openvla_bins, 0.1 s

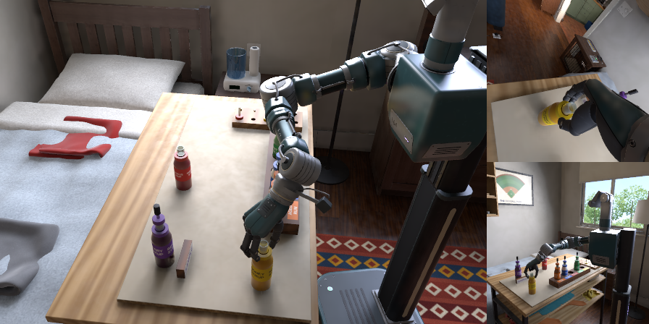R 48 208 997, -1 78 63, -81 36 -46, 35, tips 15 22 124, 24 72 125, 7 72 125, -10 43 56, -22 42 51. Base. Camera 934, 2 -78 -63

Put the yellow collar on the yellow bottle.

128 126 126 128 128 128 89 128 125 128 128 130 128 128 130 128 128 128 128 128 128 128 128 128 128
